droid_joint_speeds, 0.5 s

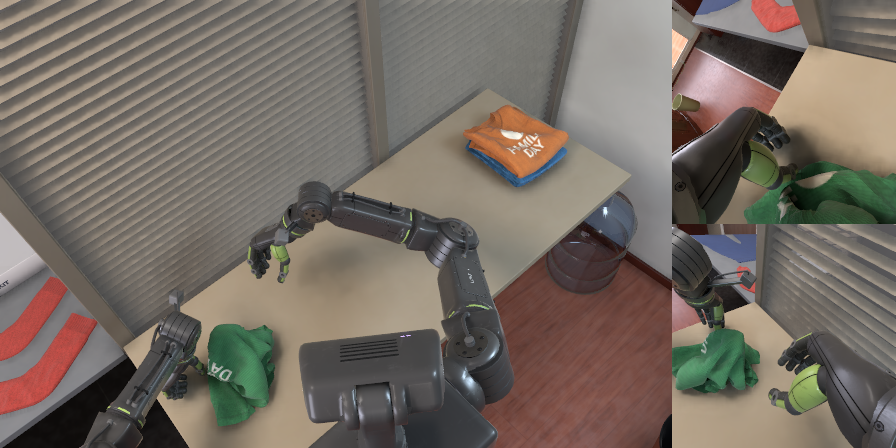R joints 66 39 -49 96 78 -77 27, 524 -107 184, -22 31 -93, 88 47 -5, 36, tips 15 22 124, 21 72 126, 4 72 126, -13 73 122, -27 75 109. L joints 83 28 -95 87 67 -93 124, 530 147 34, -12 -26 -96, -42 -86 28, 31, tips 14 -24 124, 21 -69 125, 4 -70 125, -13 -70 122, -28 -72 109. Torso joints 479. Base. Camera -203 141 1290, 52 -31 -79, -63 -77 -12

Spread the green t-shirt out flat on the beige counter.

[0.00, 0.00, 0.00, 0.00, 0.00, 0.00, 0.00, 0.63, 0.000, 0.000, 0.000, 0.000, 0.000, 0.000, 0.000, 0.000, 0.000, 0.000, 0.000, 0.000, 0.000, 0.000, 0.000, -0.01, -0.19, -0.09, 0.04, -0.15, -0.16, 0.24, 0.68, 0.000, 0.000, 0.000, 0.000, 0.000, 0.000, 0.000, 0.000, 0.000, 0.000, 0.000, 0.000, 0.000, 0.000, 0.000, 0.000, 0.000, 0.000, 0.000]
